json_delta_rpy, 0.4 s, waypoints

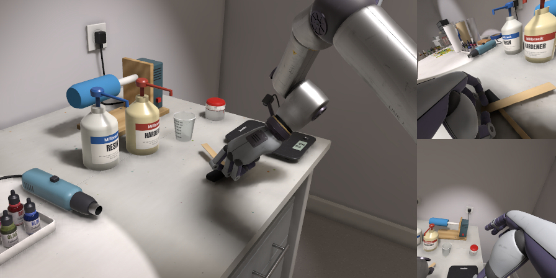R 517 -108 387, 32 41 -86, 95 -7 32, 106, tips 16 -12 136, 28 115 137, 5 116 138, -18 116 134. L 567 175 6, 33 3 -94, -8 -100 -5, 0, tips 17 -37 113, 24 -64 115, 6 -31 82, -11 -27 72. Camera -31 758 493, 69 -59 -43, -63 -78 6

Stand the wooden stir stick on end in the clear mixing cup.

{"right": {"position": {"x": -0.3, "y": 0.2, "z": -0.1}}, "left": {"position": {"x": 2.1, "y": -0.2, "z": 30.0}, "thumb": {"thumb_x": 1.1, "thumb_y": -10.2, "thumb_z": -5.7}, "index": {"index_x": -1.0, "index_y": 12.2, "index_z": -9.2}, "middle": {"middle_x": 0.0, "middle_y": -0.3, "middle_z": -1.8}, "ring": {"ring_x": 0.1, "ring_y": -0.7, "ring_z": -1.8}}}
